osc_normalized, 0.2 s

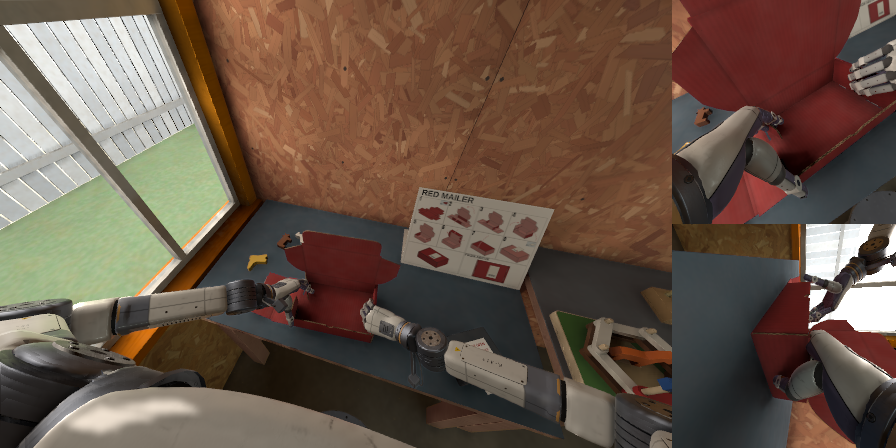R 444 -6 30, 69 23 -68, -21 97 12, 4, tips 16 34 124, 21 54 123, 4 54 124, -13 54 122, -27 56 109. L 390 215 60, -6 -36 -93, -99 15 1, 96, tips 15 13 123, 21 -105 125, 4 -107 125, -15 -109 121, -28 -104 103. Camera 126 23 749, 67 20 -72, 28 -96 0

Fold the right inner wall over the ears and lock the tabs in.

[0.002, -0.001, -0.026, 0.000, 0.000, 0.000, 1.00, -0.014, -0.036, 0.024, 0.003, 0.022, 0.011, 0.002, 0.016, 0.006, 0.000, 0.000, 0.000, 0.000, 0.000, 0.000, 0.000, 0.000, 0.000, 0.000, 0.000, 0.000, -0.85, 0.000, 0.000, 0.000, 0.000, 0.000, 0.000, 0.000, 0.000, 0.000, 0.000, 0.000, 0.000, 0.000, 0.000, 0.000]
